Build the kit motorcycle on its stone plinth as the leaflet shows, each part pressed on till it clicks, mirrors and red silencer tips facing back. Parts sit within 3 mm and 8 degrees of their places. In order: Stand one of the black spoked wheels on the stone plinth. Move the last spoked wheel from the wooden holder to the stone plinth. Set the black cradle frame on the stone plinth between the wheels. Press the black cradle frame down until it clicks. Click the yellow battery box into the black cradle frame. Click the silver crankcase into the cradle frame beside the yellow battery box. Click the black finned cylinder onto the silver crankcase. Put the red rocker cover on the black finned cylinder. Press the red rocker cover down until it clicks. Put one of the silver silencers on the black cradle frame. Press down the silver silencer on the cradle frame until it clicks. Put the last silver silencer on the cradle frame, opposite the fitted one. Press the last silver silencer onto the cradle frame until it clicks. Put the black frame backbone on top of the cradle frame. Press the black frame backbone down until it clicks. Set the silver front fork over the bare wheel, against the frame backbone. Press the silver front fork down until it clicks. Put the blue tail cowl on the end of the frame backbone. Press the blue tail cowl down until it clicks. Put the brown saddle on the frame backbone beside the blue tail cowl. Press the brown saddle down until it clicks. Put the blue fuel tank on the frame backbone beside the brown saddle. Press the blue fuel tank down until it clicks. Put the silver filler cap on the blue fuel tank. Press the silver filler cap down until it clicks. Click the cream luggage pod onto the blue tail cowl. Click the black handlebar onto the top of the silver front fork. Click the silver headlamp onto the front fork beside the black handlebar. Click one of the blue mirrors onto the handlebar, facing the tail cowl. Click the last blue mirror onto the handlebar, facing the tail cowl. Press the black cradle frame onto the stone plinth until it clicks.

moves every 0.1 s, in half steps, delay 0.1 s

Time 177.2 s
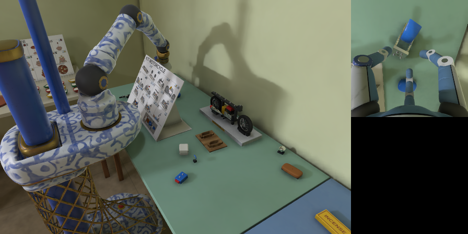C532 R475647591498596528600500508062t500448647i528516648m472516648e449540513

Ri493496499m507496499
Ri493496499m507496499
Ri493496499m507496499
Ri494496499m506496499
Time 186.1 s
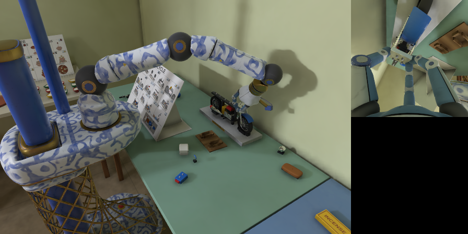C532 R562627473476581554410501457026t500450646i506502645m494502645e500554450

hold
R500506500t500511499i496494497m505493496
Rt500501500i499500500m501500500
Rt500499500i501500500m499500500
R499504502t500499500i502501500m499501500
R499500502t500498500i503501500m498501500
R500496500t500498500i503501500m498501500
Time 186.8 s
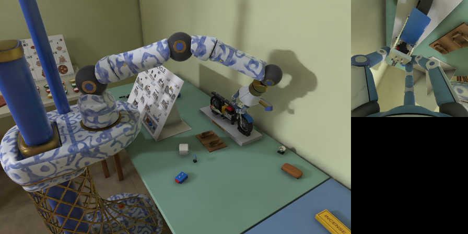C532 R562628473476581554410501457031t500447646i508504646m492504646e500554450

R500490500t500492500i512507500m487507500
R500484500t500487500i521513501m478513500
R500474500t500484500i529518501m471517501
R500466500t500483500i532519501m469519501
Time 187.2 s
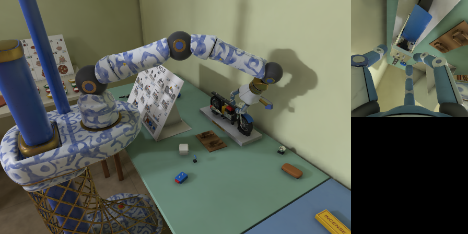C532 R562625473476581554410501457058t500437647i521511646m479512646e499554450

R500458500t500489500i524514500m476514500
R500458500t500494500
R500472500t500499500i506504499
Rt500503500
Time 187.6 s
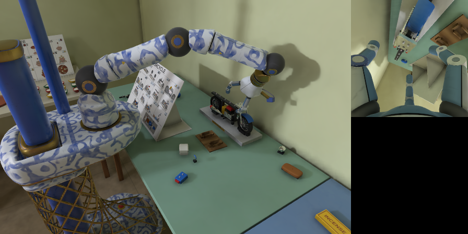C532 R562617473476581554409501457110t500424647i549528647m451528647e498550450

Rt500505500m499501500
Rt500506500
Rt500505500
Rt500504500
Rt500504500
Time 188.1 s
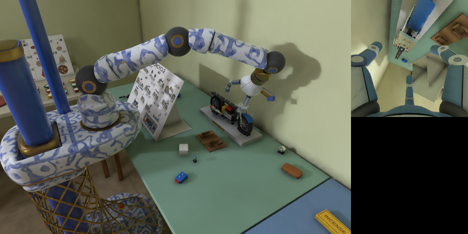C532 R562617473476581554410501457106t500431647i549529646m450529647e498550450

Rt500504500
R500500500500498500500t500507500i497498500m503499500
R500500500499496497500t500509500i495497500m504497500
R500500500499490493500m504497500
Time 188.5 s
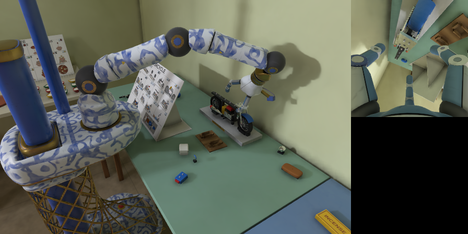C532 R562617473475581553410501457101t500437647i548528646m451528647e498550450

R499498502498482486500t500506500i495497500m504497500
R500498504496474480500i495497500m505498500
R502498505494468475500t500503500m505498500
R504500506493462472500t500504500i496497500m505498500
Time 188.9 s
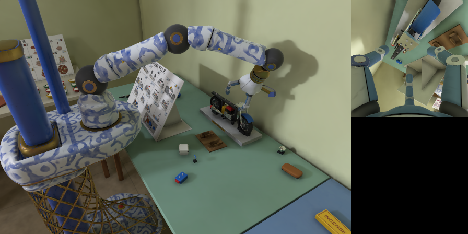C532 R562617474477585548418510444088t500444647i542524646m456525647e497548452

R503500508493460472500t500504500i496498500m504497500
R503500508493458472500t500505500i496498500m504497500
R503498508492456474500t500505500i496498500m504497500
R504500506491456476500t500505500i496498500m504498500
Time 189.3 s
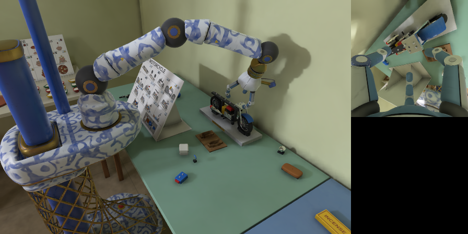C532 R563617475483591537445522419076t500450647i538522646m462522647e494543457

R504500506489458477500t500505500i496498500m504498500
R504500506488456479500t500505500i496498500m504498500
R503500508490456480500t500505500i496498500m504498500
R504498506489456481500t500505500i496498500m504497500
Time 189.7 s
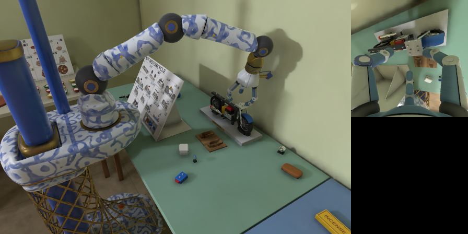C532 R564617476488596525477522405066t500456647i534520646m466520647e492540461

R504498506488454483500t500505500i496497500m504497500
R503500508488454483500t500505500i496497500m504497500
R503502508487454485500t500505500i496497500m505498500
R501500507484454486500t500505500i496498500m505498500
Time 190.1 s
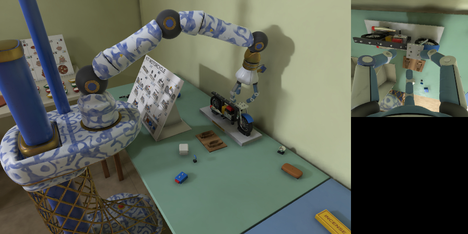C532 R565618477493599515508516402056t500461647i530517646m470517647e490539464

R504500506485456489500t500505500i496498500m505498500
R504502506487458490500t500505500i496498500m504497500
R502502505488466492500t500505500i496498500m504497500
R502502505491474496500t500505500i496498500m504497500
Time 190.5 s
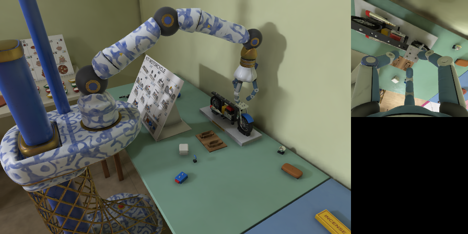C532 R565618478498600503541503409043t500468647i525514646m476514647e488537469

R501504503495484497500t500505500i496498500m504498500
R500508500t500505500i496498500m505498500
R500508500498498499500t500505500i496498500m505498500
R500506500t500505500i496498500m504497500
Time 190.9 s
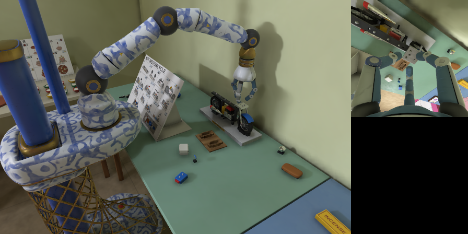C532 R566619478500600500548501412033t500473647i521512646m480512647e487537470

R500506500t500505500i496498500m504497500
R500508500t500505500i496498500m504497500
R500506500t500505500i496497500m505498500
R500506500t500505500i496497500m505497500
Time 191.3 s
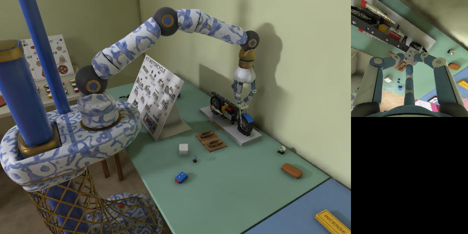C532 R566621478500600500548500412022t500479647i516510647m485509647e488538470

Rt500505500i496497500m505497500
Rt500505500i496498500m505497500
R500500500t500505500i496498500m505497500
Rt500505500i496498500m505497500
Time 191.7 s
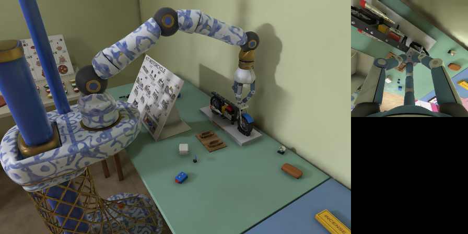C532 R566621478500600500548500412009t500486647i512507647m491505647e488538470

Rt500505500i496497500m505497500
Rt500505500i495497500m504498500
Rt500505500i495497500m503498499
Rt500506500i495497500
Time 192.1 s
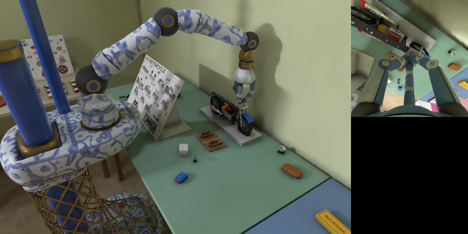C532 R566622478500600500548500412000t500491647i508504648m494503648e488538470

Rt500505498i494497497m507496496
Rt500505497i493497496
Ri494497496m506496496
Rt500505497i493496496m507496496
hold
R500500500
R500506500
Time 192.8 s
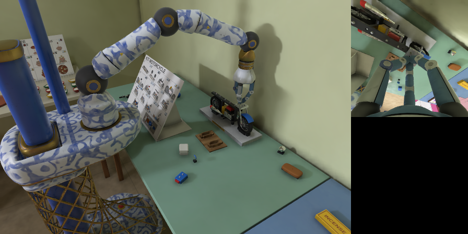C532 R566622478500600500548500412000t500492647i507504647m494504648e488538470

R501512498
R501516498
R501516498
R501516498t500505498i494497497
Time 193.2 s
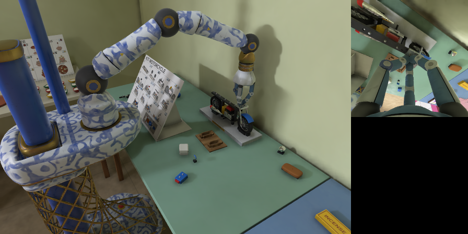C532 R566623478500600500548500412000t500492647i507503647m494503647e488539470

R501522498t500510495i488494493m512493493
R501526498t500521487i475486480m525486480
R503528499t500530478i464480466m536480465
R501524503t500530478i464480465m536479464
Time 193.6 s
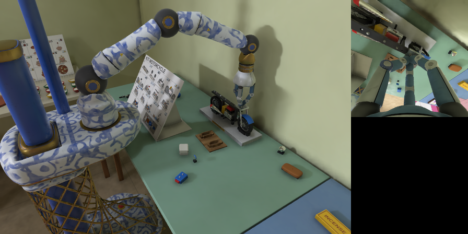C532 R566624477500600500548500412000t500494646i506503646m495503647e489539470

Rt500529479m535479465
hold
hold
hold
R501524503
R501526503
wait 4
R499518502
R499510502
R501502503500500500500
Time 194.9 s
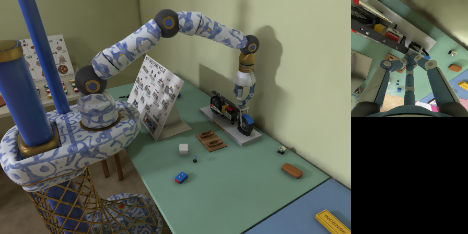C532 R566624477500600500548500412000t500495646i506503646m496503646e489539470

R501494503
R499488502
R500486500
R500488500
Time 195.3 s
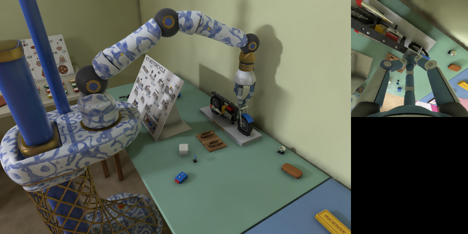C532 R566622478500600500548500412000t500495646i506503646m496503646e488538470

hold
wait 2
Rt500526481i468481469m533481469
R500502500500502500500t500520487i474485478m526484478
R496506503500504500500t500514491i481488485m519489485
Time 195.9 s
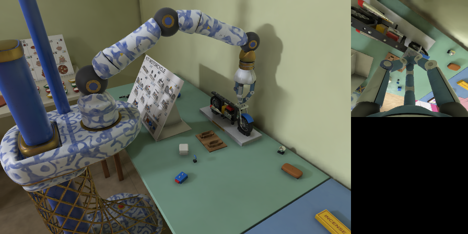C532 R566622478500600500548500412000t500495646i506503646m496504646e488538470

R495508506500508500500t500507495i489493492m512494492
R495508506500508500500t500501499i497497498m504499498
R499508502500506500500i497497498
R500506500m504498498
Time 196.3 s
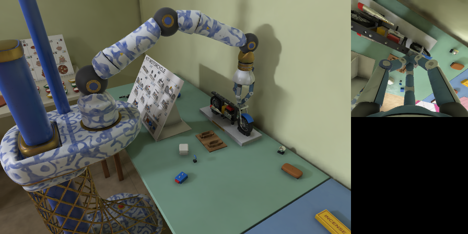C532 R565623479500600500543500410000t500492646i507503647m495504647e488538471

R500504500500500500500i497497497
R500504500500494500500t500503498
R500504500500488500500
R500504500500486500500m504498498
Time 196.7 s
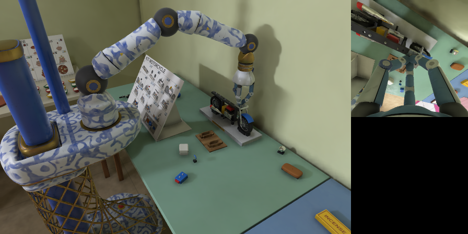C532 R565624479500600500547500411000t500492646i508503646m495504647e488538470

R500502500500486500500
hold
hold
Rt500503498
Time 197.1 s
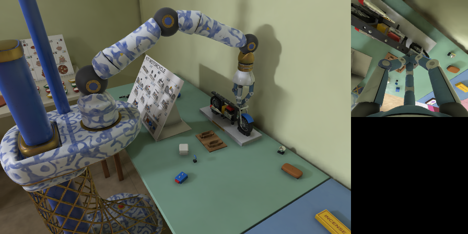C532 R566624479500600500552500414000t500492646i508503646m495503646e488538470

R499500502
R499496502
R501490503
R502482501
R498476499500498500500
R493482497500492500500t500503499
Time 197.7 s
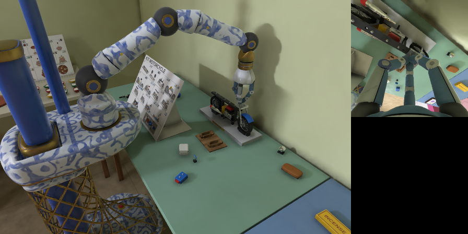C532 R566621479500600500552500415000t500492646i508503646m495504647e487537470

R486494493500484500500t500500501i500499500m499501500
R468504483500468500500
R450512474499450502500t500501500
R433518464499432502500t500500498i500500498m502499498
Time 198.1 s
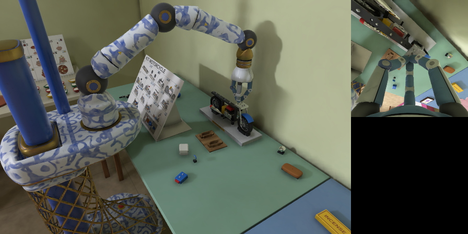C532 R562620477501600500562500422001t500491647i508503646m494504647e485533469

R423524457499418502500t500506495i491495493m510494493
R417526452499410502500t500512491i484490487m518490486
R417528450499408502500t500511493i485491490m516491489
R419528446501408503500t500504498i494496497m507496496
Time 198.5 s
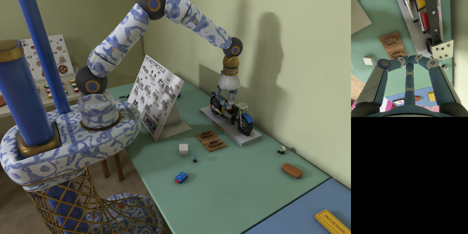C532 R545626467501600500597499475000t500493644i507501644m496503644e475519460

R423530444501406503500t500499500i500500501m500499500
R425528438499406502500t500499500
R428528437499408502500
R430528436499408502500i499500499
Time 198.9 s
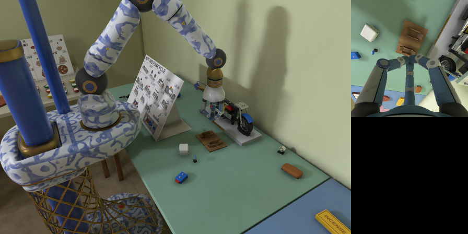C532 R531631457501600500594499534000t500490645i509502645m495504645e470514452

R434530434499408502500i498500499m502499499
R436530430499408502500t500502500
R439530427501408503500
R441528424499406502500
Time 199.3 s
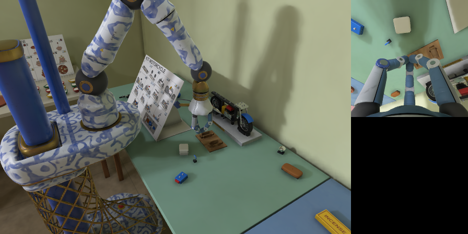C532 R517638442501600500553499585001t500490645i509502645m495504645e466511440

R444528421499406502500m503499499
R447528420500408500500i497499499
R450530419500408500500t500502499
R452530418500412500500
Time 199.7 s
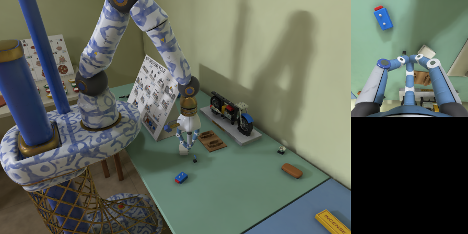C532 R505644426501600500488500599000t500491645i509502645m495504646e463511426

R457530422500418500500m503498499
R468528436498434499500
R477526454498452499500
R488520474497472501500t500503500
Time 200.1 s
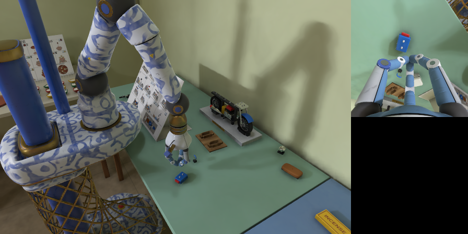C532 R496651409501600501432500574000t500491645i509502645m495504646e459516410

R493514488499486502500i496500499
Rt500503499m504498498
R501502498
hold
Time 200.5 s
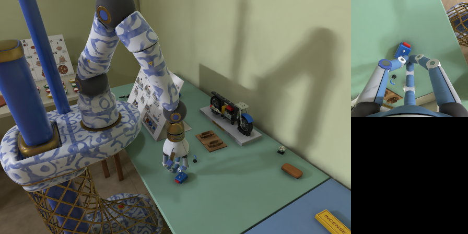C532 R494653406500600501425500567000t500492646i508503646m495504646e460517408

R500500500i496499498
hold
hold
Rt500494499i505504500m495502500
Ri504504500
